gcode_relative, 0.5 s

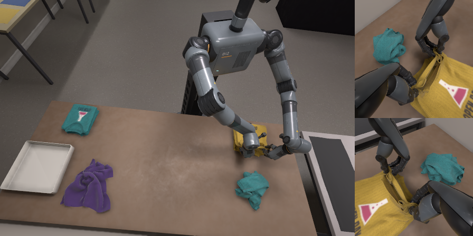R 498 55 103, -58 24 -78, 81 13 -57, 0, tips 18 43 121, 25 60 125, 6 59 124, -13 53 121. L 547 188 101, -59 22 -78, -50 66 56, 0, tips 17 -43 121, 25 -58 124, 6 -58 124, -13 -53 121. Base. Camera 694 -538 1085, -45 21 -87, 30 95 7

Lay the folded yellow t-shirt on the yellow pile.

T1 G91 G1 X4.9 Y-1.8 Z-18.3 A-1.1 B-2.5 C0.1 S0.0
T2 G91 G1 X5.5 Y-2.2 Z-18.4 A-1.3 B-2.3 C0.0 S0.0
